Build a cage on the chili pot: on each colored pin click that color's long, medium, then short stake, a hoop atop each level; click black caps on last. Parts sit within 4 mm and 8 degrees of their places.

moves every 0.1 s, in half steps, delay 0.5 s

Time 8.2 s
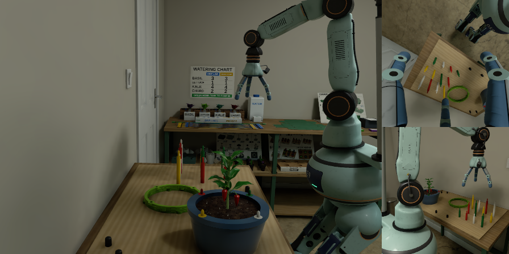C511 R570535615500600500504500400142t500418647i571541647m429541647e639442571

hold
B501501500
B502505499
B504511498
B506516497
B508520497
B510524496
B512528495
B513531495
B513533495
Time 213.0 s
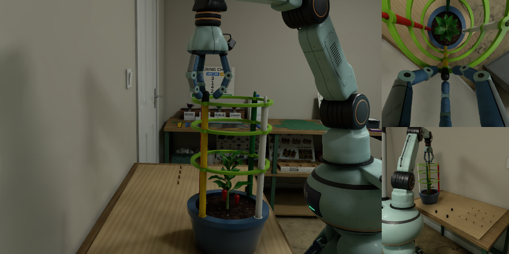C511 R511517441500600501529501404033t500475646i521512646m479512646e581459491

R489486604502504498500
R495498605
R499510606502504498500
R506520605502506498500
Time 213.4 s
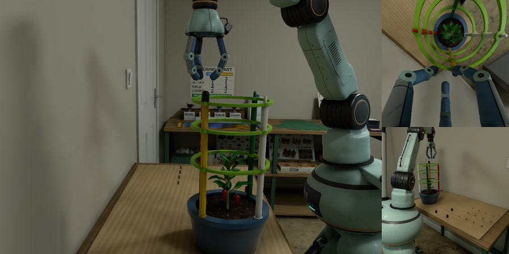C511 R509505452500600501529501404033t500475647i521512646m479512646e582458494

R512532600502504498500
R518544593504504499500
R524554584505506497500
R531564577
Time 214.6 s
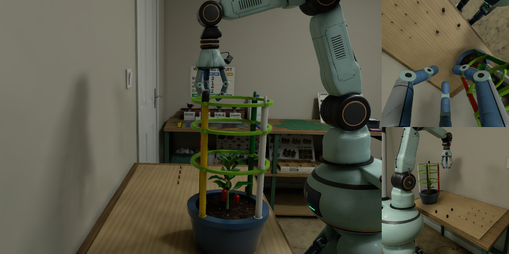C511 R520531513505600503519502402033t500475647i521512646m479512646e601446516

R549592511502504498500
R550594505502504498500
R551592501
R551594499500502500500
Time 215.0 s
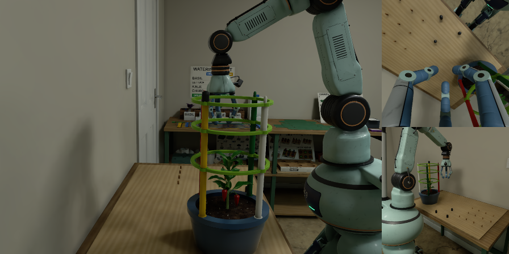C511 R531551519507600504516503401033t500475647i521512646m479512646e602446517

R549594497
R550596493
R548592490502500500500
R545588488
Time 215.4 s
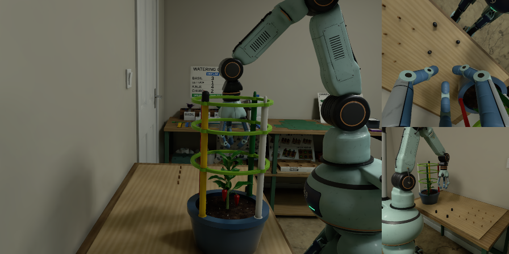C511 R542572520508600505513504401033t500475647i521512646m479512646e598447517

R539580489
R530566491
R519546493
R509528496
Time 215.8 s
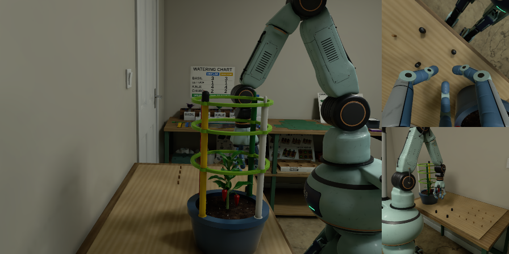C511 R552590519508600505513504401033t500475647i521512646m479512646e590450517

R504512499
hold
hold
R500514502
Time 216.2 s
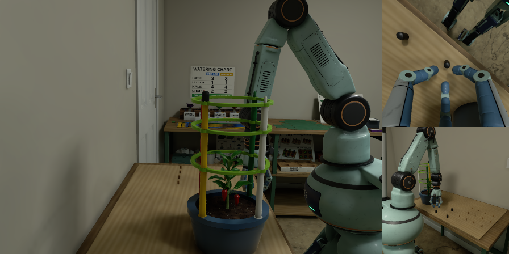C511 R560607517508599505513504401033t500475647i521512646m479512646e574460515

R501530504t500502500i499500500
R501538504t500501500m501499500
R502534502t500506500i495497500m505497500
R502520502t500506500i496498500m508495500
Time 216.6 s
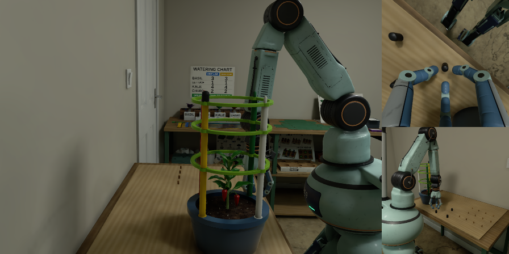C511 R561609516508600505513504401033t500475647i521512646m479512646e572461515

R500508500t500506500i496497500m504498500
R500502500t500505500i496497500m504498500
Ri496498500m503498500
Rt500503499i497498499m504498499
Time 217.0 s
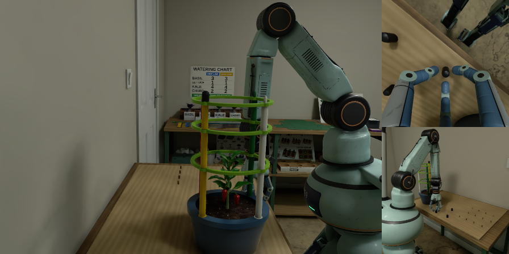C511 R561616517509599505513504401030t500477647i520512647m480512646e565467515

Rt500509496i490495495m511494495
Rt500501500i498499500m501499500
Rt500499500
hold
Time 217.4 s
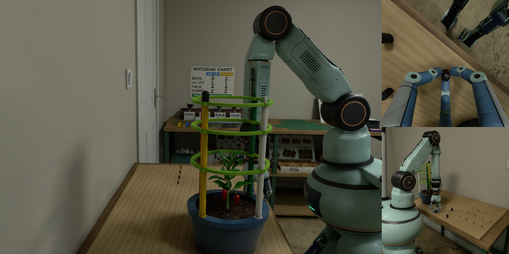C511 R561617517508600505513504401018t500484647i516509647m485509647e564468515

Ri498499500
R500498500i497499500
R500482500
R500460500t500501500i497499499
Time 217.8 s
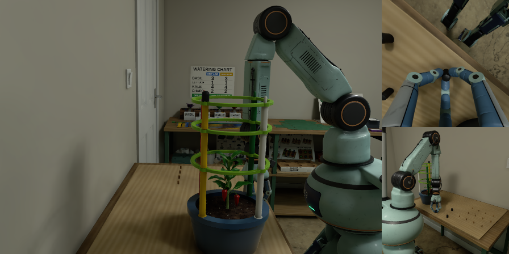C511 R561617517508600505513504401015t500485647i514508647m487507647e564468515

R500430498m502500499
R499408496
R497394495i497499498
R493390495m503500499
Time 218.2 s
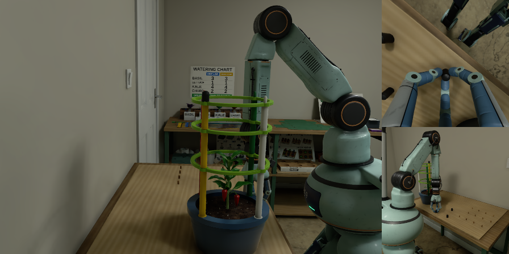C511 R561615517508600505513504401015t500484647i514508648m486507647e566466515

R489390494500502498500t500502499
R489392494
R487390492500502500500
R486390487
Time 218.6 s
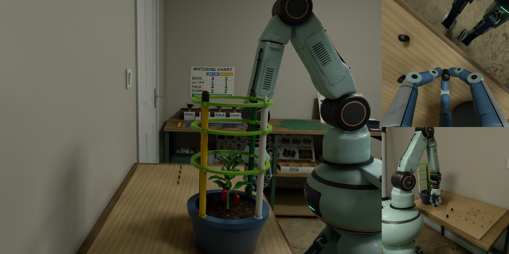C511 R561597517508600506513505401015t500485647i513508647m486507647e585453516

R484392485500502500500
R482392485m503499499
R481394480500502498500
R480396476i497498498m504499498
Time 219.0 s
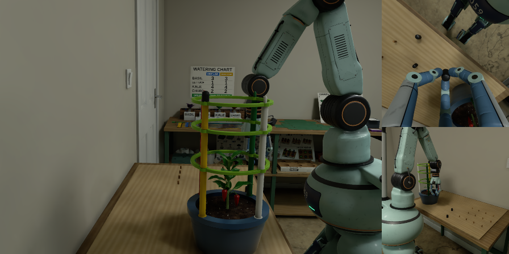C511 R558573515507600506512505401014t500485647i513508647m486508647e609444517

R481398470500502500500
R480398466500504500500
R479400460
R478404453t500502500i496498499
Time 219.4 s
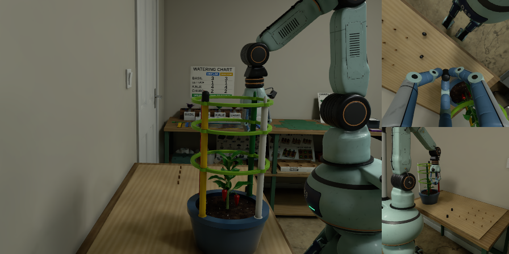C511 R555552512507600505511505401014t500485646i513508647m487508647e622442518

R477408445502502500500
R477414435m503499499
R479426425500504500500
R480436417i495498498
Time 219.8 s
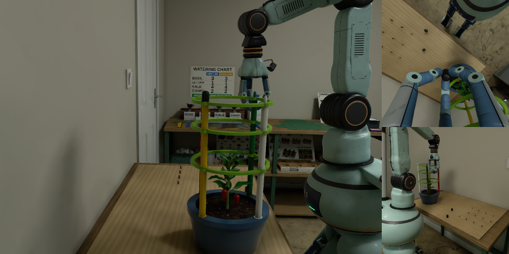C511 R550527503507600505509505400014t500485646i514507646m487508646e628442520

R484450408
R486464400500502500500
R489480392500504502500m504499499
R493498391500504502500
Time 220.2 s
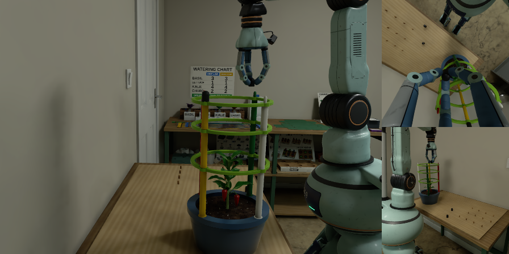C511 R546510491506600506508505400014t500485647i514507647m487508646e624442520

R497516394t500501499
R498530396
R500540411500504500500
R503544429m504498498
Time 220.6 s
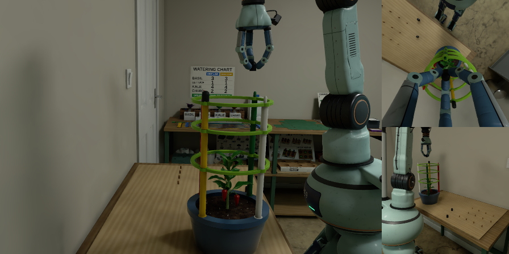C511 R543499468506600506506506400014t500485647i513507647m487508647e610444513

R502540456t500502499
R500530478498500502500
R499516494i495498497
hold
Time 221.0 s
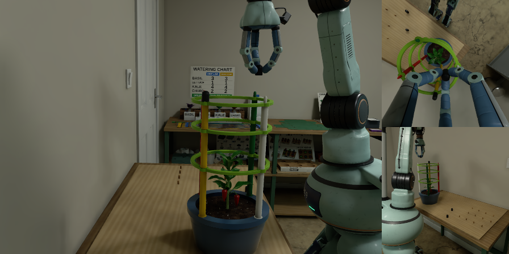C511 R543504446506600507505506400014t500485647i513507647m487508647e601447502

hold
hold
R509504504499500504500
R519508507499500508500
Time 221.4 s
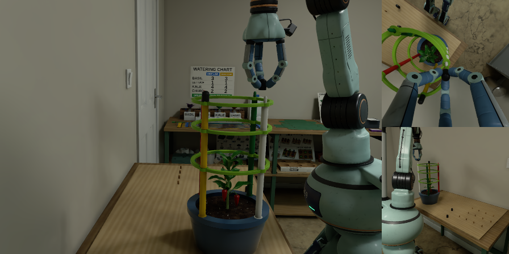C511 R543511439505600506504506400014t500485647i513507647m487507647e600448499

R515510507i495498498
R506512503t500503498m506498497
R498518500t500508496i490495495m511494494
R498520500t500514493i484491490m517490489
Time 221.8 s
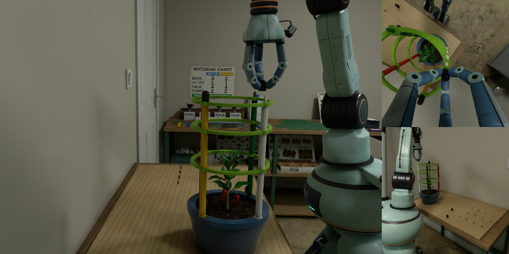C511 R544511440505600506504506400014t500485647i513507646m487507647e600448499

R500522500t500517491i479488486m522488486
R500524500t500517491i478487485m522488485
R500526500m522489486
R500526500i479488486
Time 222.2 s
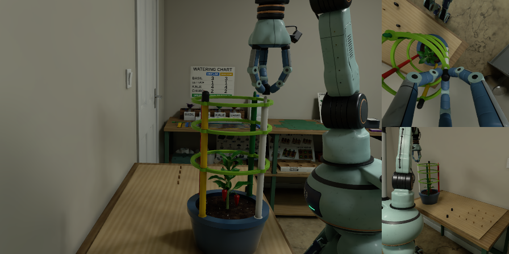C511 R546514441502600505504505400013t500485646i513507646m487507647e603447502

R500526500i478488486
R498520498t500517490i477487485m522488485
R498506498t500519489i476487484m524488484
R500494500i475486484
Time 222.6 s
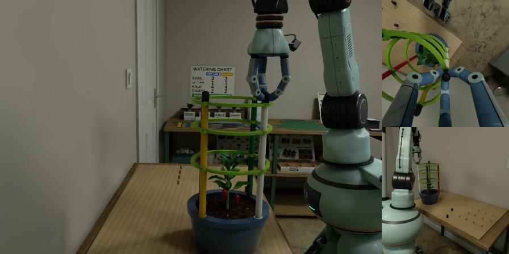C511 R546518441502600505504505400010t500487646i513507645m489505645e602447502

R500494500
R500494500i475486483m524487483
hold
hold
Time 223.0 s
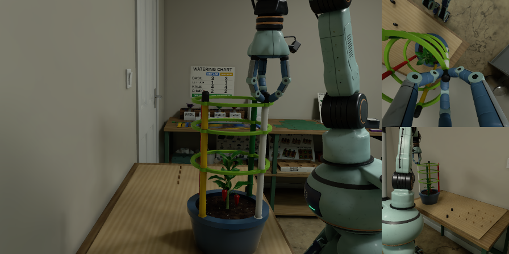C511 R546519441501600505504505400010t500487645i513507645m489505645e602447502

Rt500518490i476487484m523488484
hold
R502492500i477487484m522489485
Rt500517490
R500492500i477488485
Rt500517491m521489486
Ri478488486
Rt500515492i480489487m519490488
Rt500507497i490495495m509495495
R502494500t500499500i501500500m499500500
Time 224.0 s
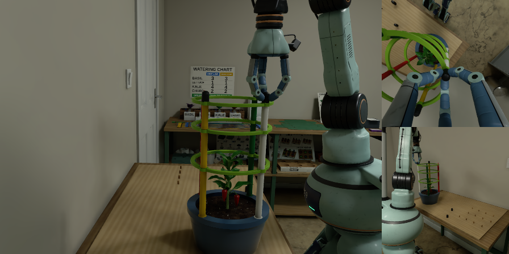C511 R546518440502600505504505400011t500487646i513507646m489505645e602447502

R502496500t500497500i502501500m498501500
Rt500496499i504502499m497502499
Rt500491500i508505500m492506500
Rt500491500m491507500
Rt500494500i505503501m494505501
Rt500498500i501501500
hold
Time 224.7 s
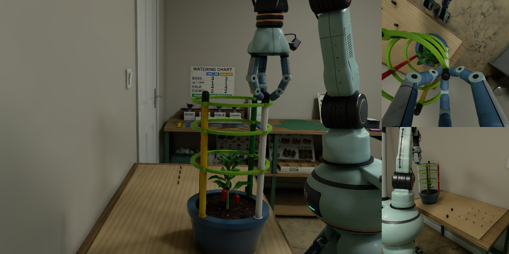C511 R546517441502600505504505400017t500483646i515508646m486506646e602447502

R500504502
R500506502
hold
hold
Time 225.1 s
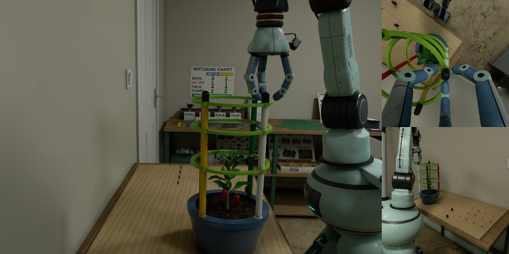C511 R546517440502600505504505400034t500475646i522512647m479512646e602447502

R500482500
R499460504
R497442530
R492434557
R487444583
